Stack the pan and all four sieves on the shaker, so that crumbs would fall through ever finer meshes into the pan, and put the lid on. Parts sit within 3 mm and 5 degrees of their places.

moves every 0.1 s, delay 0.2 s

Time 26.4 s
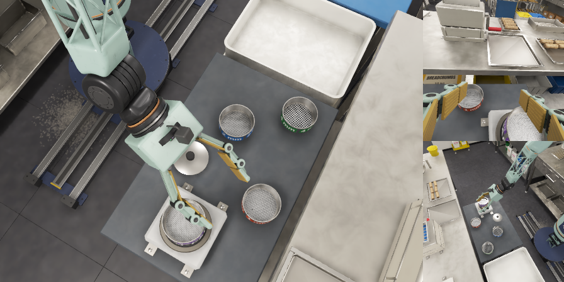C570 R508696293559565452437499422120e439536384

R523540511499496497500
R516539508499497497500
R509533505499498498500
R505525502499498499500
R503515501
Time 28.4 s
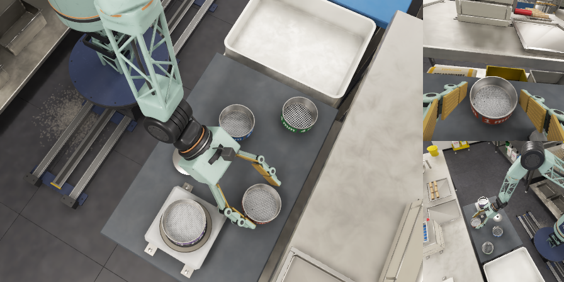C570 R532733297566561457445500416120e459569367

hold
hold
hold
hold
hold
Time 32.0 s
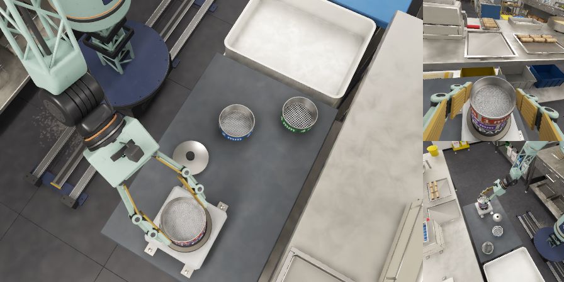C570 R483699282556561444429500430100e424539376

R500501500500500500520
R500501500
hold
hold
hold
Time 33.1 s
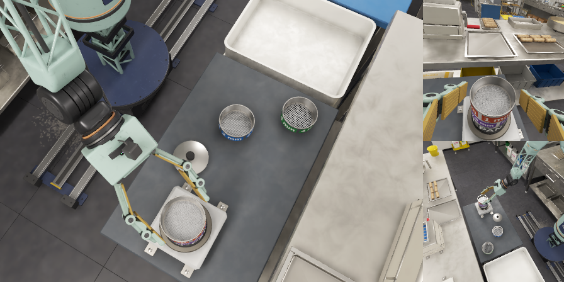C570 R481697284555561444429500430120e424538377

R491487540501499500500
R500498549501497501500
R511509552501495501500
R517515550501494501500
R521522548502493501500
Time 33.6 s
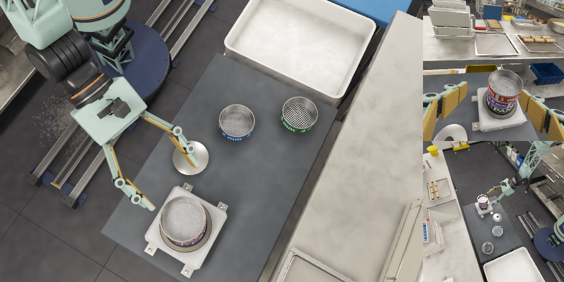C570 R477691303555562444430499429120e421528387

R523524546502492501500
R524525545502492501500
R525525545502492501500
R524525545502492500500
R524525545502491500500
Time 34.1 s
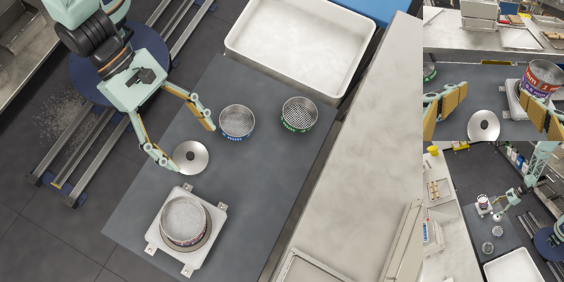C570 R489702327560564451438499422120e431531386

R524525544502491501500
R524524543502491501500
R521522540502492500500
R518519534501493500500
R514515525501495500500
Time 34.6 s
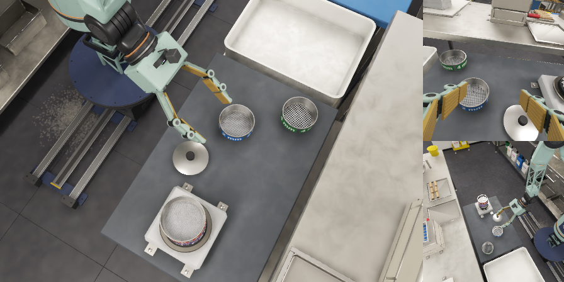C570 R501715351564566461449499414120e446540382

R510509517501496500500
R504505509
hold
hold
hold
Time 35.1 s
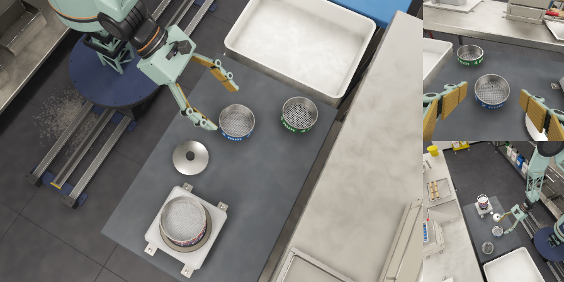C570 R507720360566566465454499411120e455547381

R509509496
R517518492
R522524489
R520522490
R517518492
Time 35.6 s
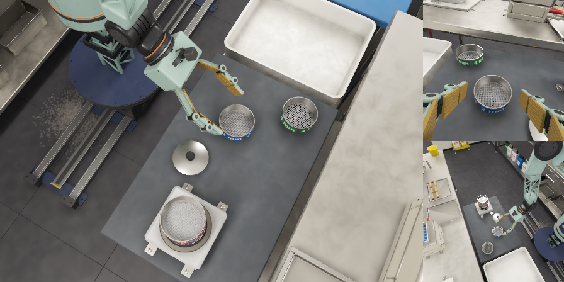C570 R511726358567566466455500411120e458550379

R513514495500500500500
R505506498
R501502499
hold
hold
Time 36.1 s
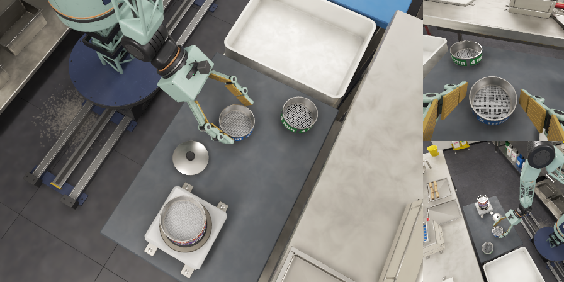C570 R518733355567566467455500411120e465558377

R500500500500500500469
hold
hold
hold
hold
hold
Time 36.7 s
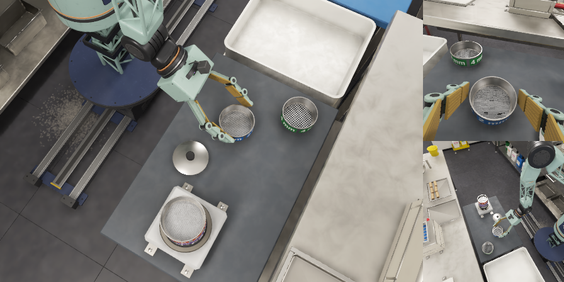C570 R518732355567566466455500411106e465558377

R500499499
R500491499
R498482497
R495473491500502500500
R492467481500503500500
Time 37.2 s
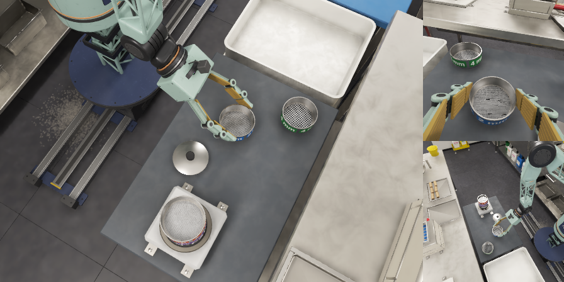C570 R518730355567566466455500411099e464557377

R488464474500504500500
R485462469500504500500
R484463466500505500500
R484464465499506500500
R484464464499506500500
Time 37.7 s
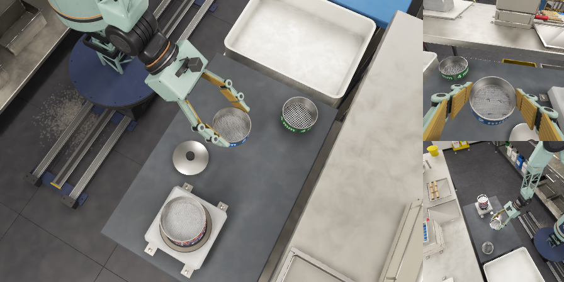C570 R512713343565566463450501413099e452541385

R484465464499506500500
R483466463499506500500
R483467463499506500500
R482469462499506500500
R482471460499506500500
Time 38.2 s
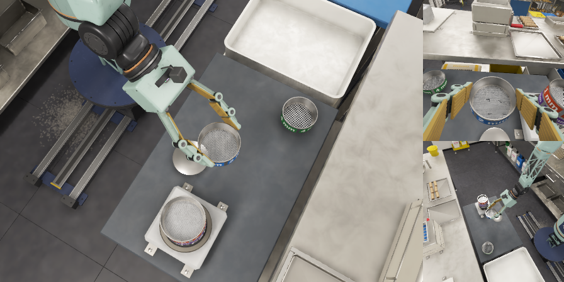C570 R503694324561566457442501419099e438527393

R481475457499506500500
R480480456499506500500
R478487454498506500500
R479495454498506500500
R481502458499506500500
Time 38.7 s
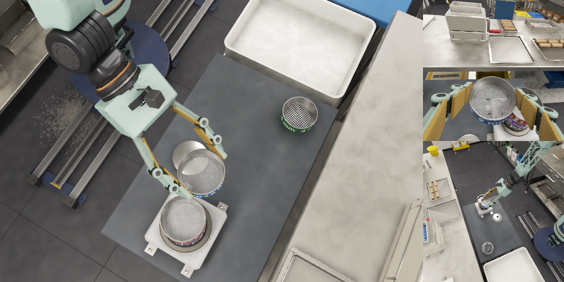C570 R493682302557567452435501424099e428521396

R484506465499505500500
R488508474498504500500
R492507482498503500500
R496504492499502500500
hold
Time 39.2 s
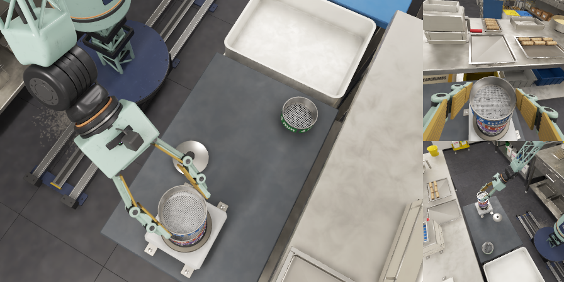C570 R484683283553566448430500429099e423526389

hold
hold
R500505500
R500510499
R501512499
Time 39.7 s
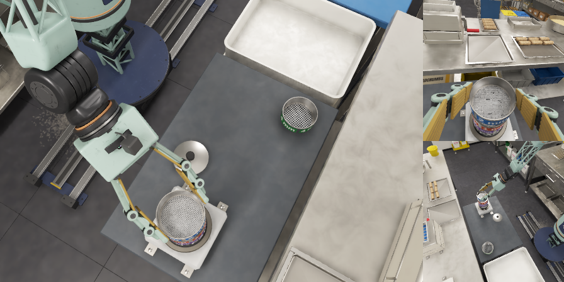C570 R483684282552566446428500430099e423527387

R500510500
R500508501
R500507500
R500504500
hold
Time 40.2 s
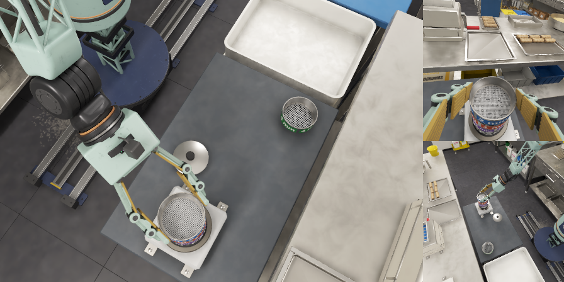C570 R483690282552566446429500430099e424531384

hold
R500501500500500500520
hold
hold
hold
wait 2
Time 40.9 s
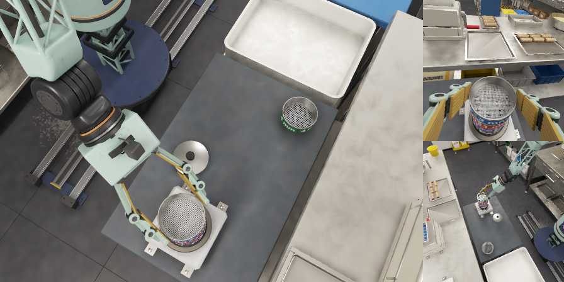C570 R483690282552566446429500430109e424531383

R500498500
R500490500
R501481501
R505473507500499500500
R512471515500498500500
